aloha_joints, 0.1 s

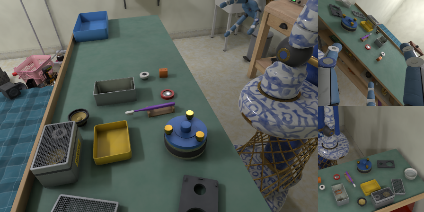R joints 84 -12 -25 139 49 93 -49, 192 -189 1116, 89 18 -42, 22 -97 6, 142, tips 0 -82 147, 71 41 147, -71 41 147. Torso joints 496. Base. Camera 736 485 1413, -24 -72 -65, -94 35 -4
[1.465, -0.204, -0.431, 2.425, 0.853, 1.618, -0.852, 1.00, 0.000, -0.082, 0.147, 0.071, 0.041, 0.147, -0.071, 0.041, 0.147, 0.496, 0.000, 0.000, 0.000]

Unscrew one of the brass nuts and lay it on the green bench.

[1.466, -0.200, -0.435, 2.423, 0.851, 1.621, -0.855, 1.00, 0.000, -0.082, 0.147, 0.071, 0.041, 0.147, -0.071, 0.041, 0.147, 0.496, 0.034, 0.010, 0.000]
